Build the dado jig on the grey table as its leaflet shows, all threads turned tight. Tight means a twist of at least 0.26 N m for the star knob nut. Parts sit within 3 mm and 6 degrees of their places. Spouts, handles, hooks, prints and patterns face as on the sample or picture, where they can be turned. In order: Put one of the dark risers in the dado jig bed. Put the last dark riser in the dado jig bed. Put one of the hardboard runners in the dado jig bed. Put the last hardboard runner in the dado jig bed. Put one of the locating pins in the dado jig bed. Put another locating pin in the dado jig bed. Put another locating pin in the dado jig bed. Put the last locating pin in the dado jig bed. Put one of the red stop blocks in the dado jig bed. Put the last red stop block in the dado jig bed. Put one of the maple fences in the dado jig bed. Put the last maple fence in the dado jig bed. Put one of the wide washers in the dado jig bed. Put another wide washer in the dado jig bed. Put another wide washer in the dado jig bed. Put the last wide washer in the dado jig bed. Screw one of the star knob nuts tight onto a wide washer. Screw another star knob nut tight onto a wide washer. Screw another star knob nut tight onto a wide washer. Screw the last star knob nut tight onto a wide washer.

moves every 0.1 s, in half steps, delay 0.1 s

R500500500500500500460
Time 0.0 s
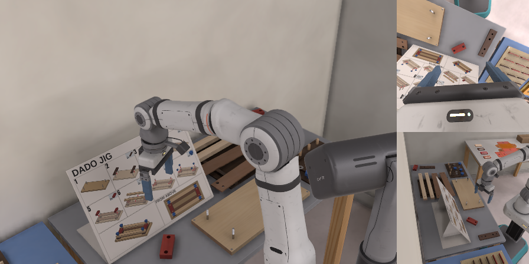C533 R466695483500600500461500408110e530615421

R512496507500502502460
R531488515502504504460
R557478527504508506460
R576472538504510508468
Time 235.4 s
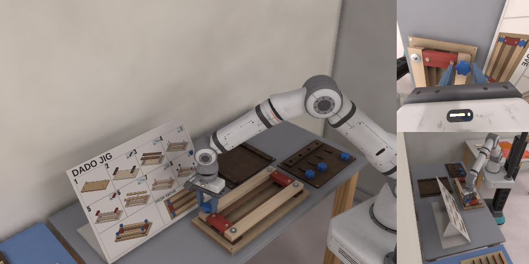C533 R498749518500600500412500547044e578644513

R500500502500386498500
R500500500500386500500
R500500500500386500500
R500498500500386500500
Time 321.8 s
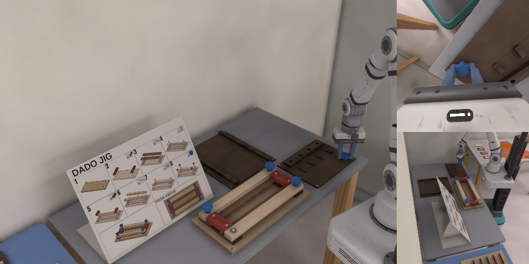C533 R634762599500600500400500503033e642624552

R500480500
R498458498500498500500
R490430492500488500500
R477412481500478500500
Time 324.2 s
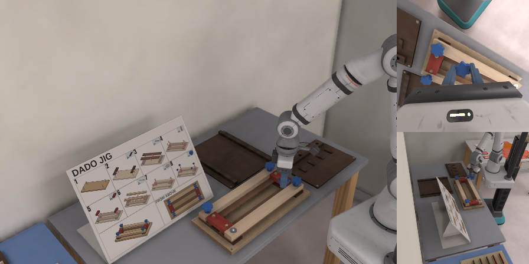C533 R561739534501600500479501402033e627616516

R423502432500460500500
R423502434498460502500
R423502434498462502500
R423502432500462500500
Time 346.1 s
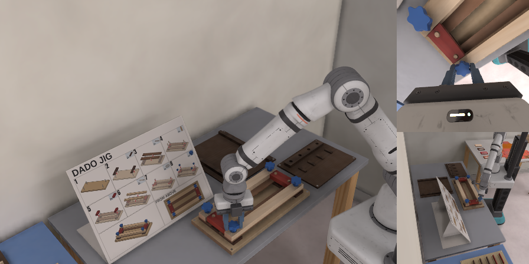C533 R518750496500600500600500507034e590633503

R500500500500614500500
R500500500500614500500
R500500500500614500500
R500500500500614500500
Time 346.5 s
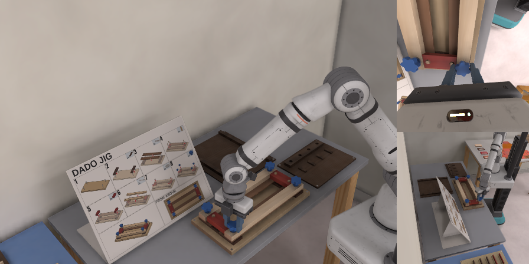C533 R518750496500600500572500431034e590633503

R500500500500614500500
R500500500500616500500
R500500500500616500500
R500500502500614500500
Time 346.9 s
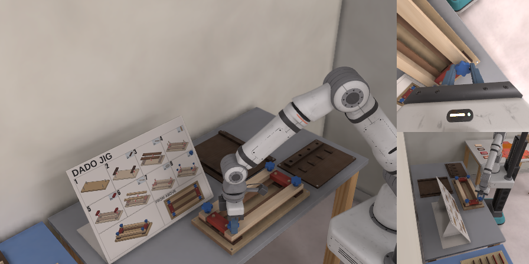C533 R518750496500600500497500400034e590634503

R500500502500614500500
R500500502500614500500
R500500500500614500500
R502500500500614500500
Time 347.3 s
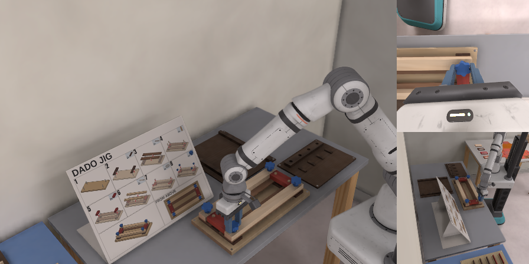C533 R518750496500600500424501435034e590634503

R502500500500614500500
R502500500500614500500
R502500500500614500500
R502500500500616500500
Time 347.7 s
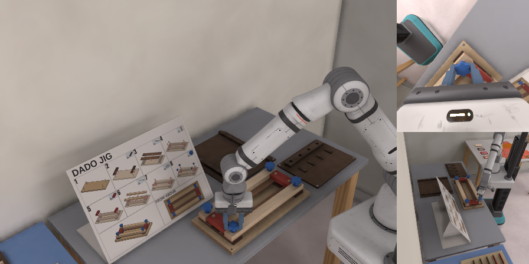C533 R518750496500600500401500513034e590634503

R502500500500616500500
R502500500500612500500
R502500500500606500500
R502500500500592500500
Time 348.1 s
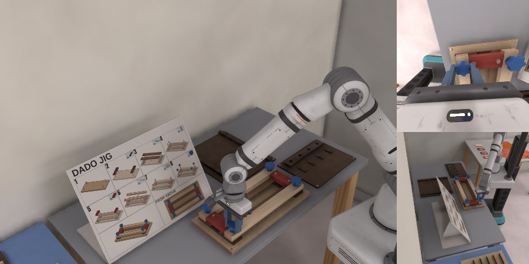C533 R518750496500600500442500581034e590634503

R502500500500556500500
hold
R502500500500504500500
hold
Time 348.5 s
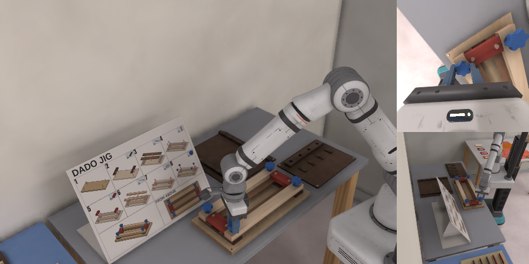C533 R518750496500600500473500596034e590634503

hold
R502500500502496500510
R502500500502492500500
R500500500500470500500
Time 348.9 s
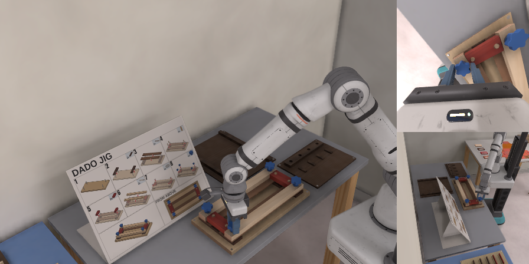C533 R518750496500600501472499596041e590634503

R500498500500446500500
R500500500500418500500
R500500500500398500500
R500500500500388500500
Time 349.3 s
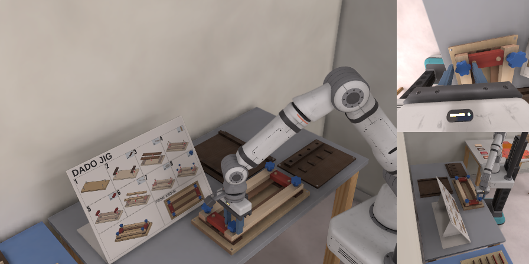C533 R518750496500600501432500573044e590633503

R500498500500386500500
R500498500500386500500
R500500500500386498500
R500500502500386498500
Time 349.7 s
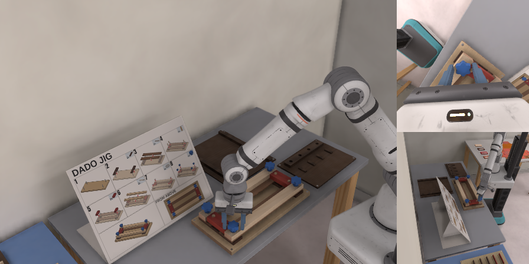C533 R518750496500600500400500510044e590633503

R500500500500386500500
R500500500500386500500
R500500500500386500500
R500500500500386500500
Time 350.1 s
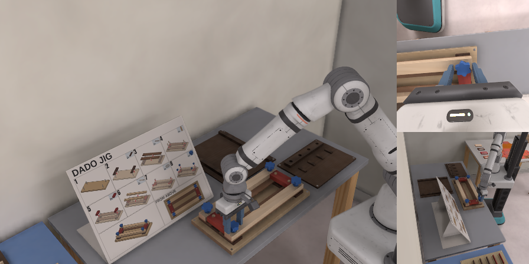C533 R518750496500600501433501426044e590634503

R500500500500386500500
R500500500500386500500
R500500500500386500500
R500500500500386500500
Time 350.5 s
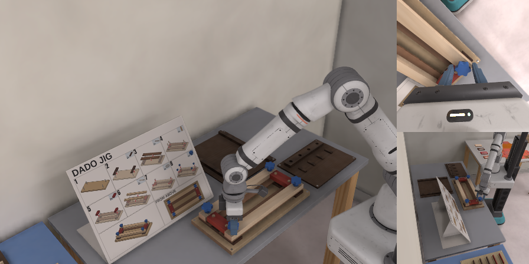C533 R518750496500600500510500401044e590634503

R500498500500386500500
R500498500500386500500
R500500500500388500500
R500500500500406500500
